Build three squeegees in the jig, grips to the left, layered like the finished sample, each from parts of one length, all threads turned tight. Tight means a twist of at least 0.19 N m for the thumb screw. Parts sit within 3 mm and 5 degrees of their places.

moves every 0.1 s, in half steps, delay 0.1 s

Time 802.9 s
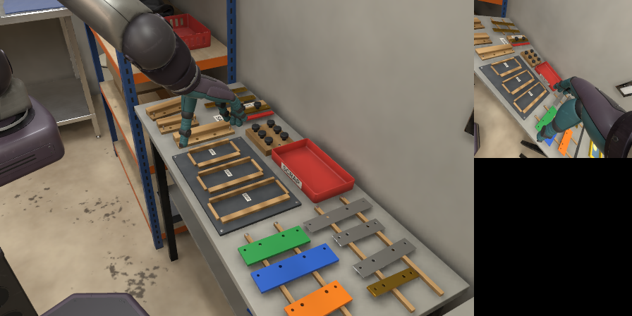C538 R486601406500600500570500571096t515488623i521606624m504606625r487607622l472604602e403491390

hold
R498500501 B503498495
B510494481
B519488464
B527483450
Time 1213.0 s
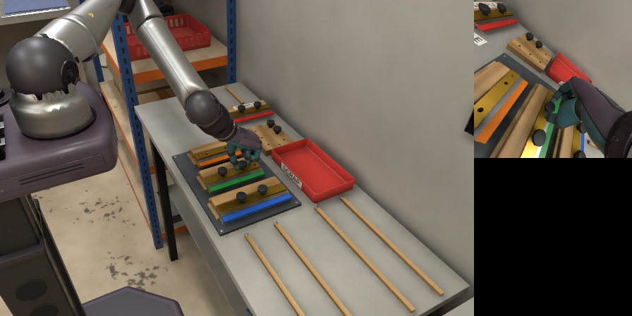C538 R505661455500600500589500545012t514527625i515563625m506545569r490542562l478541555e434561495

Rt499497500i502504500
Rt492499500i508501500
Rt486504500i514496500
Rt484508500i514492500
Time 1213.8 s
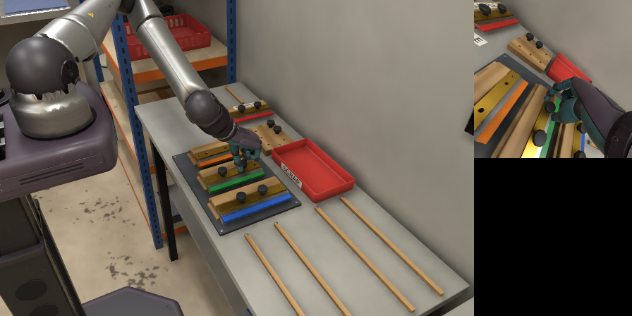C538 R505661455500600500589500545004t499533625i531559625m506545569r490542562l478541555e434561495

Rt511506500i495492498
Rt511506499i495492497
Rt512506499i495492497
Rt512507498i494492496
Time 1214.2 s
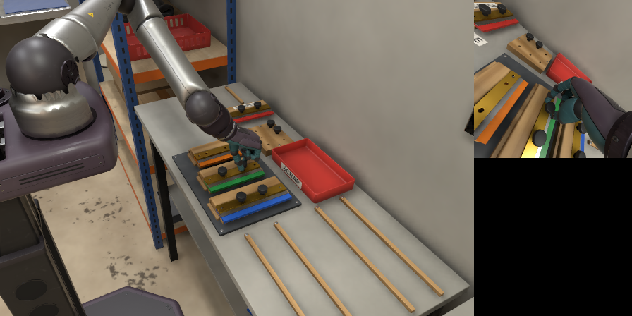C538 R505661455500600500589500545002t502534624i528557625m506545569r490542562l478541555e434561495

Rt512508497i493492495
Rt513510497i493491496
Rt513511496i494490496
hold
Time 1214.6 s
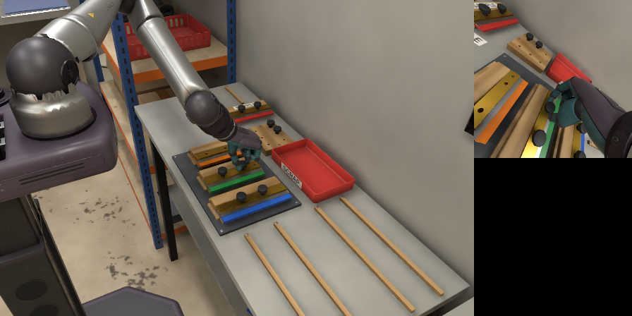C538 R505661455500600500589500545009t507530624i521561625m506545569r490542562l478541555e434561495

Rt510513496i499489496
Rt504499500i498502500
Rt503496500i499505500
Rt501496500i500505500
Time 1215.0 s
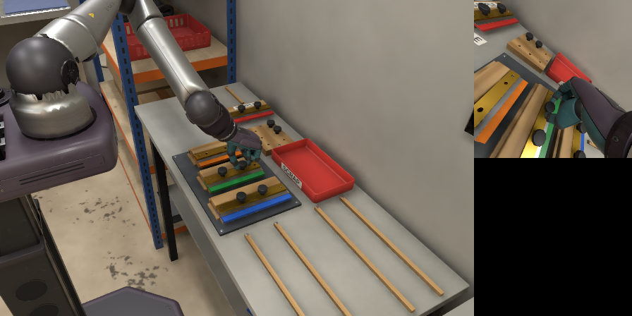C538 R505661455500600500589500545012t514527624i516563625m506545569r490542562l478541555e434562495

Rt495498500i505503500
Rt487502500i511499500
Rt484507500i515494500
Rt488509500i512492500
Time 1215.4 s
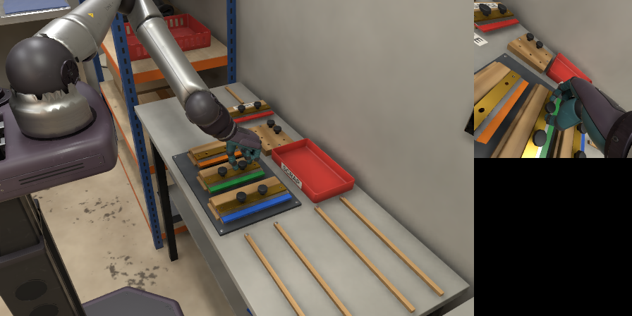C538 R505661455500600500589500545017t510524624i521567625m506545569r490542562l478541555e434561495

Rt496510499i504491499
Rt505511499i496489498
Rt510512498i492487496
Rt511507500i494491497
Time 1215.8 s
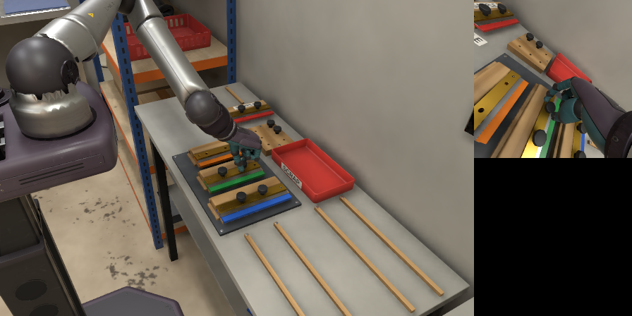C538 R505661455500600500589500545001t500535624i530557624m506545569r490542562l478541555e434561495

Rt511506500
Ri494492497
Rt512507498
Rt513507497i493492496
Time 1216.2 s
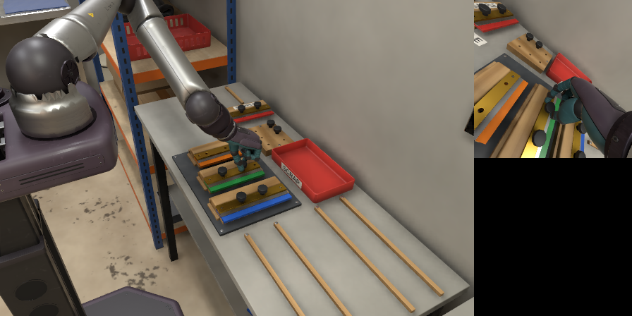C538 R505661455500600500589500545002t502534624i528557625m506545569r490542562l478541555e434561495

Rt513509497i493492496
Rt513510497i493491496
Rt512512497i495490496
Ri497489496
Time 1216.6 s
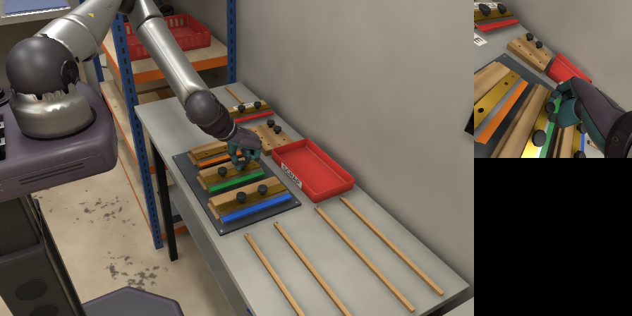C538 R505661455500600500589500545010t509529624i520562625m506545569r490542562l478541555e434561495

Rt505500500i497502500
Rt503497499i498504500
Rt502496499i499505500
Rt498497500i503504500
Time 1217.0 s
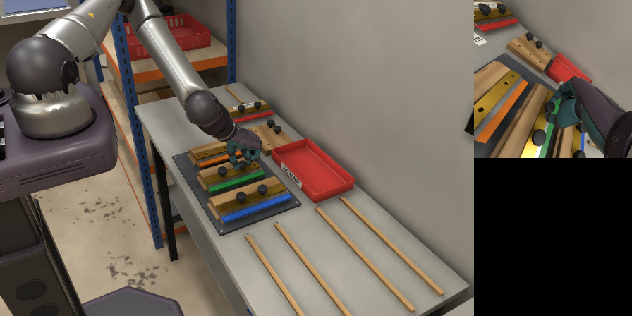C538 R505661455500600500589500545013t514526625i515564625m506545569r490542562l478541555e434561495

Rt490500500i509500500
Rt485505500i514495500
Rt485509500i514492500
Rt493509500i508492499
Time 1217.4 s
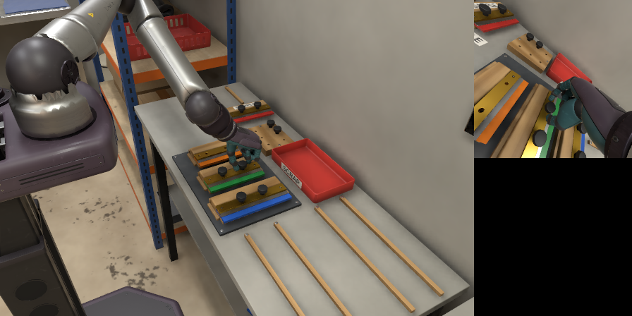C538 R505661455500600500589500545016t506525624i524566625m506545569r490542562l478541555e434561495

Rt502511499i499490498
Rt509512499i493488497
Rt510511499i492488497
Rt511506500i495492498
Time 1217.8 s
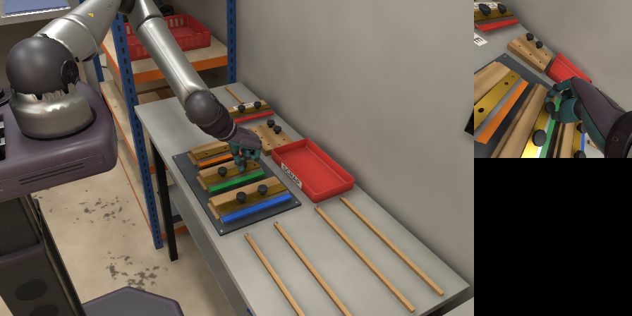C538 R505661455500600500589500545001t500535624i529556624m506545569r490542562l478541555e434561495

Rt511506499i495493497
Rt512507498i494493496
Rt512508498i493493496
Rt513509497i494492496
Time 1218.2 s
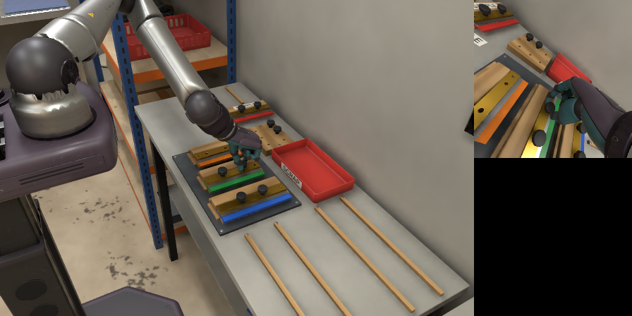C538 R505661455500600500589500545004t503533624i527558625m506545569r490542562l478541555e434561495

Rt513510497i494491496
Rt514511496i495490496
Ri496490496
hold
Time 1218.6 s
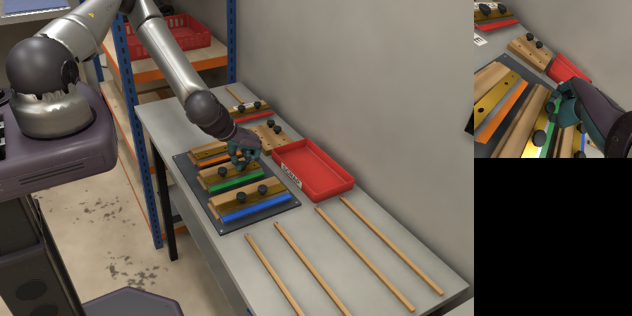C538 R505661455500600500589500545009t507529624i519561625m506545569r490542562l478541555e434562495

Rt507498500i497504500
Rt507495500i498507500
Rt505496500i500506500
Rt495499500i506503500
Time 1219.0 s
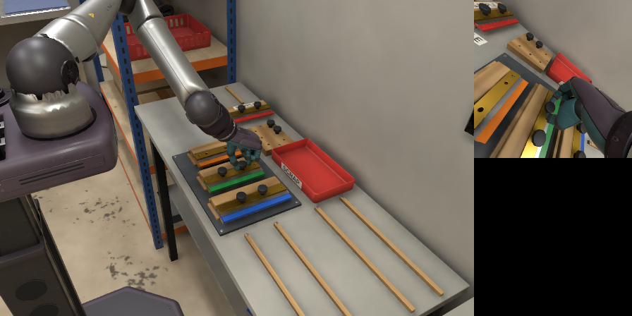C538 R505661455500600500589500545014t513526624i515565625m506545569r490542562l478541555e434562495

Rt487503500i512497500
Rt484507500i515493500
Rt489509500i510491500
Rt498510500i502491499
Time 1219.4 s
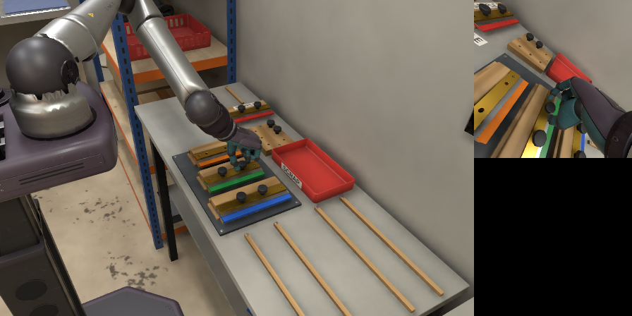C538 R505661455500600500589500545013t503527624i527565625m506545569r490542562l478541555e434561495

Rt507512500i495489498
Rt511512499i493488497
Rt511507500i494492498
Rt511506499i495492497
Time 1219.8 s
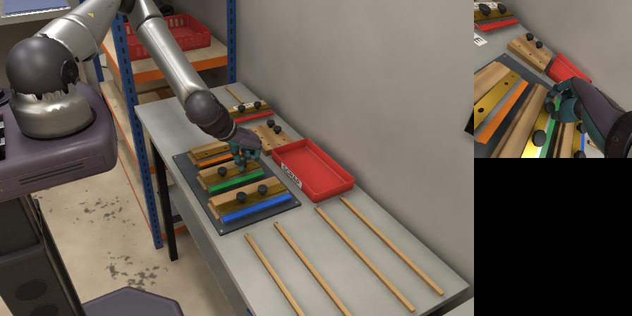C538 R505661455500600500589500545001t501535624i529557625m506545569r490542562l478541555e434561495

Rt511506499i494492496
Rt512506498i494493496
Rt514507498i494493496
Rt515507498i494493496
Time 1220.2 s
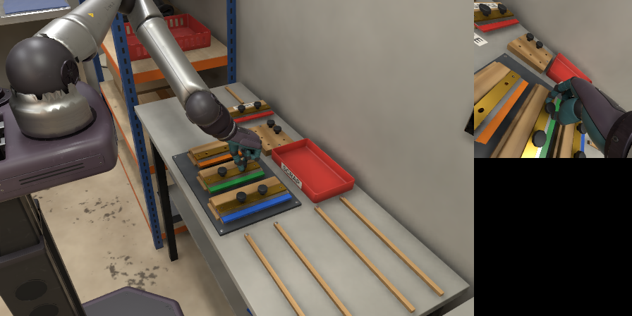C538 R505661455500600500589500545002t501534624i525558625m506545569r490542562l478541555e434561495

Rt516509498i495492497
Rt516510498i495492497
Rt515511498
Rt510509498i498491497
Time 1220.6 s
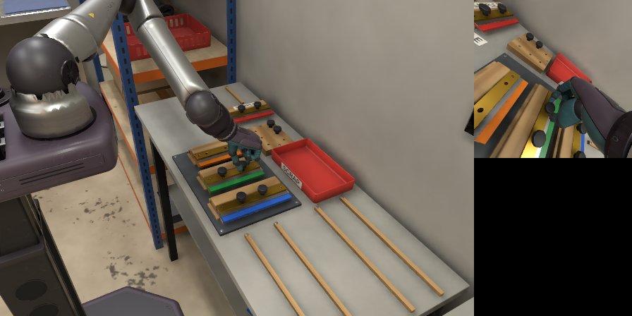C538 R505661455500600500589500545007t505531623i519561625m506545569r490542562l478541555e434562495

Rt509501500i499499499
Rt508493500i499506500
Rt508493501i500507500
hold
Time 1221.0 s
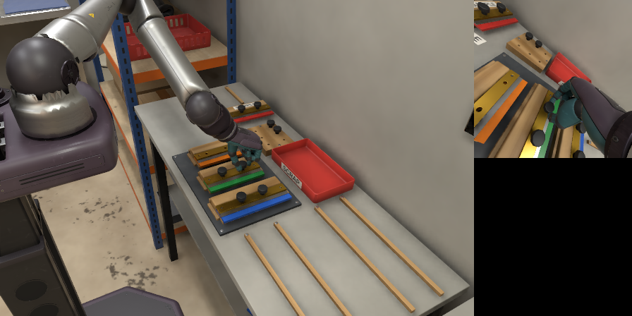C538 R505661455500600500589500545011t509528624i516563625m506545569r490542562l478541555e434562495

hold
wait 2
Rm500499501r500500501
Rt501501500i499501501m500499504r500498504l501499503
Rm500499504
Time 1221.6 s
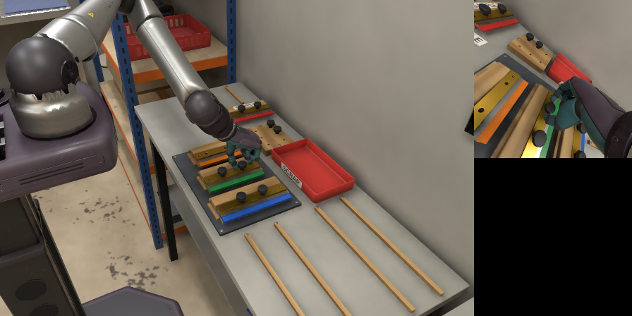C538 R505661455500600500589500545018t514524624i516568625m506545569r490542562l478541555e434561495

R498500497502504499500t501499500i499502501m500499504r500499503l501499503
R498500497502520499500m500500502l500500502
R497502495502532499500t500499500m500500501l500500501
R496500498500528500500
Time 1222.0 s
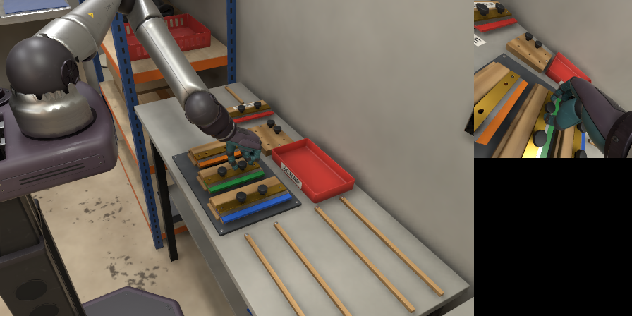C538 R505661455500600500591500541019t515523624i515571626m506543574r490540566l479539559e433561495

R498500497500516500500
hold
hold
hold
